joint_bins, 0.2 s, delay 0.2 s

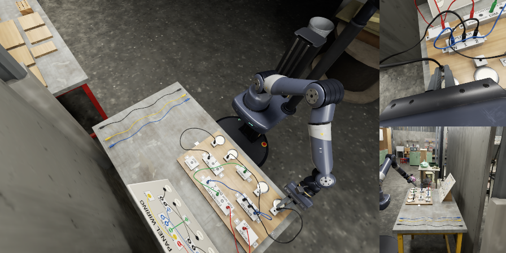R joints -67 55 73 -59 50 107, 422 490 83, 71 0 -70, 0 -100 0, 11. Torso joints 530. Base. Camera 841 326 1008, -32 -39 -87, -80 60 3

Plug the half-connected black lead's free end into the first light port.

128 128 128 128 128 128 0 128 128 128 128
